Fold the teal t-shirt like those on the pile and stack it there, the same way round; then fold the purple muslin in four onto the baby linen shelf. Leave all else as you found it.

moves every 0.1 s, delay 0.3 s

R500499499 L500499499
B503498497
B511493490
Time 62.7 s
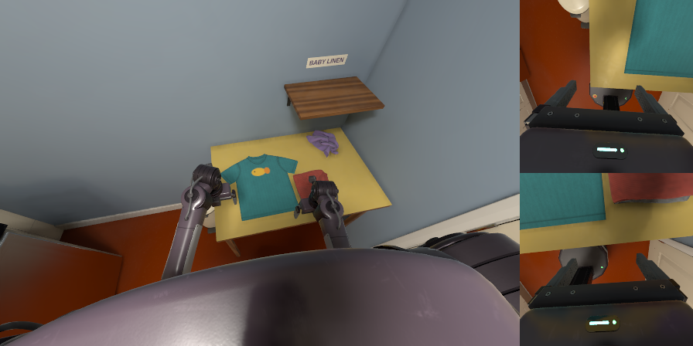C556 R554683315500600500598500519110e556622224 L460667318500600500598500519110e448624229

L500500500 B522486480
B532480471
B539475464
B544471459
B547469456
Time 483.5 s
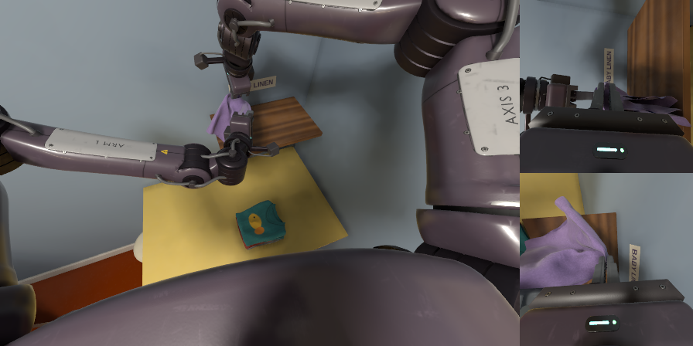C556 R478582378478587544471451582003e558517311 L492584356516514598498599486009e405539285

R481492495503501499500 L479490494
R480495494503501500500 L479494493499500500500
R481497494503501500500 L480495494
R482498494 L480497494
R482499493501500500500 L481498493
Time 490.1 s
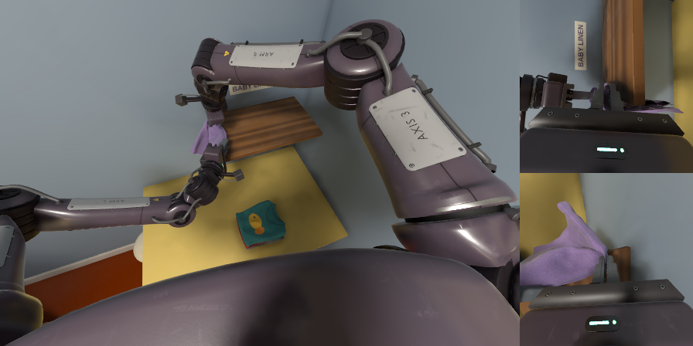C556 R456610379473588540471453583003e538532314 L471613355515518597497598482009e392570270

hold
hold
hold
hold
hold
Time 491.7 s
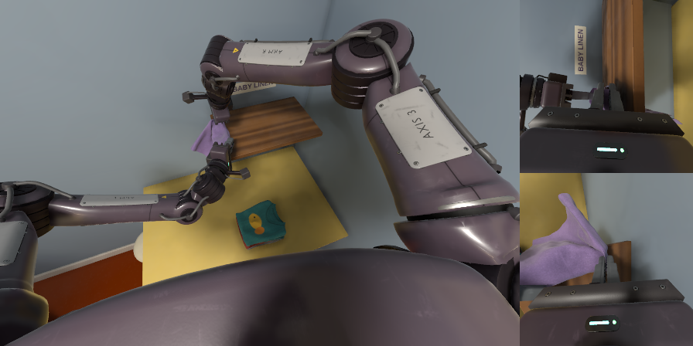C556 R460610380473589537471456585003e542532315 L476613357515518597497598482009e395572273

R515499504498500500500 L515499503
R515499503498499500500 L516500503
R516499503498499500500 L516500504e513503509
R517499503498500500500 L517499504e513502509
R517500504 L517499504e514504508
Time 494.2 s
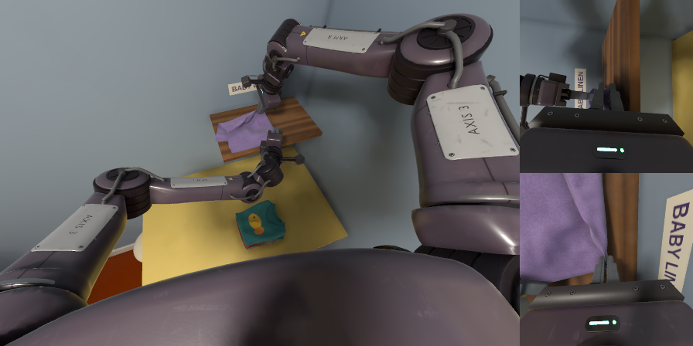C557 R500610394474592528468465588003e564531315 L517614370515517597498599483009e430583287

R500500498
hold
hold
L499499498
hold
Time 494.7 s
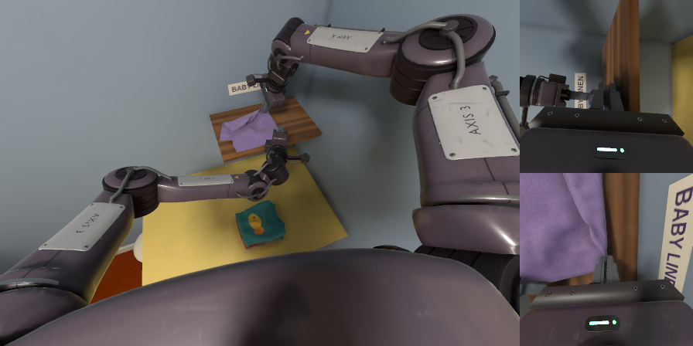C557 R504610395474593527468466588003e565531315 L520614372515517597498599483009e433582288

R499499498
R498499498 L498499498
hold
hold
hold
hold
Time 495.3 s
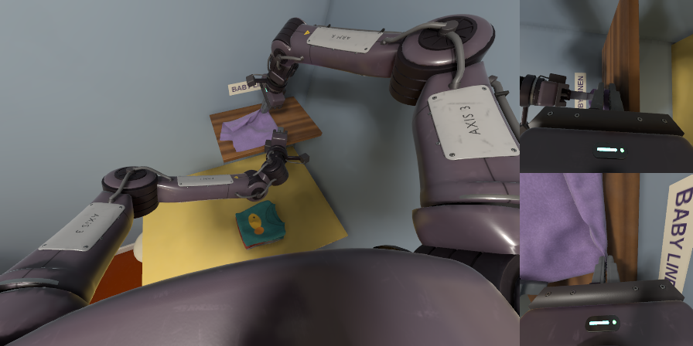C557 R503610395474593527468466588003e565531315 L520614371515517597498599483009e432582288

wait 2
R500499496 L499499496
R501499493 L500499494
R501499492 L501499493
R501500491 L502499492
R502500491 L502500491
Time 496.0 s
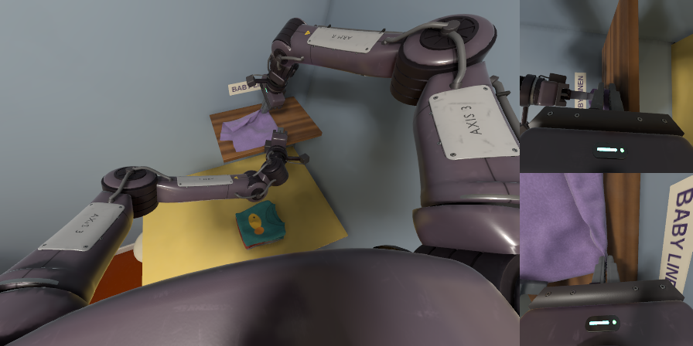C557 R504611394474593527468466588003e566530315 L520614371515517597497599483009e433582288

R502500490 L502500490
R502500490 L501500490
R502500489 L501500490
R502500488 L502500489
R502500488 L503500488501500500500
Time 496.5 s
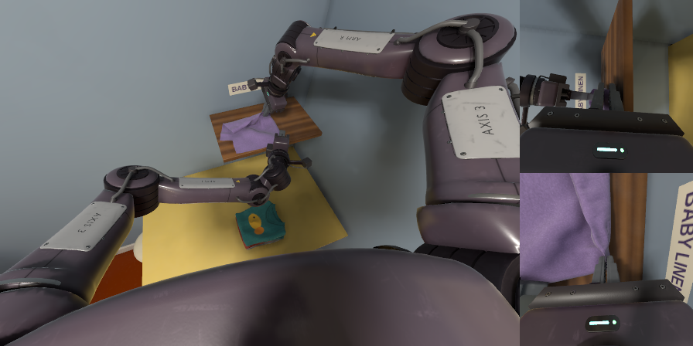C557 R505611390474593527468466588003e569530314 L521614367515517597498599483009e433582288

R503500488 L503499487
R503500487 L503499487502500500500
R502501487 L503500488
R502501489 L502500489502499500500
R502500491 L501501491
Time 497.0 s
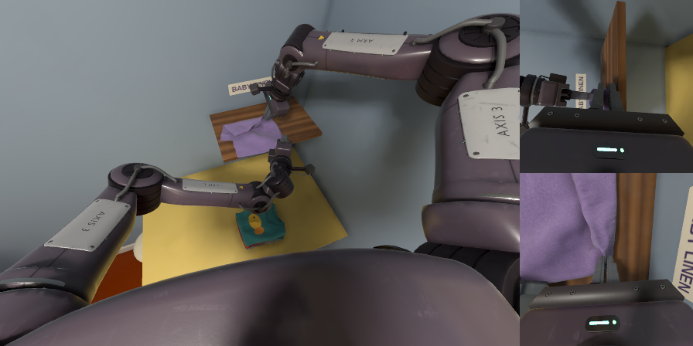C557 R507612384474593527468466588003e576530312 L523615361516516598497599485009e436581290

R501500492 L500502493502500499500
R501501493 L500503493502500499500
R500502493 L500504494502500500500
R500502494 L501505496502500500500
R500501495 L501505496
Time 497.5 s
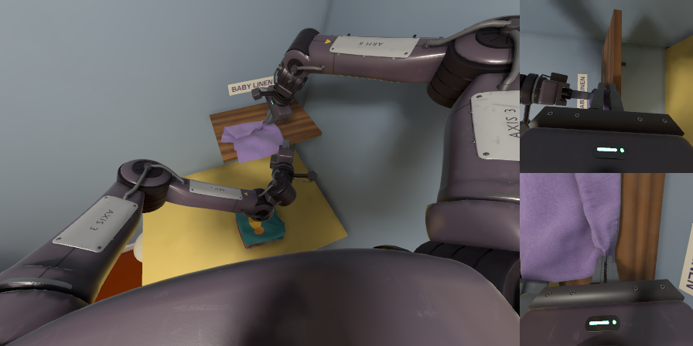C556 R508612380474593527468466588003e579530311 L524616357515513598498599488009e440580290

R500500497
L498500498501500500500
L498500498
L499499498
hold
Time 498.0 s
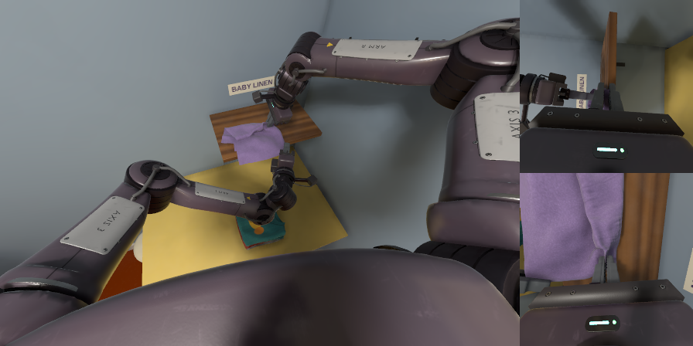C556 R509613379474593527468466588003e580530311 L525619356515510598498599490009e442580290

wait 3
R499499498500500500510 L499501498500500499510
R499499498500500500520 L499503498500500499515
L499503498
R499498499500500500526 L499503498500500500522
R499497499 L499503498
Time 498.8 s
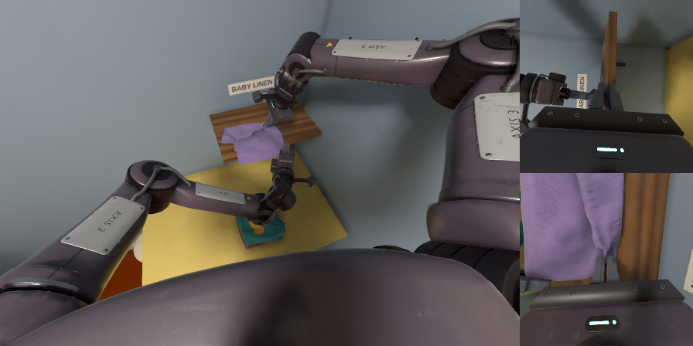C556 R509613379474593527468466588003e581530311 L525619356515510598499599490009e443581290

R499496498501500500509 L499504498500500500513
R499495498 L499505498e498501499
R499493498 L499505498500500500513
R498492498 L499504498
R497491498 L499505498500500500513
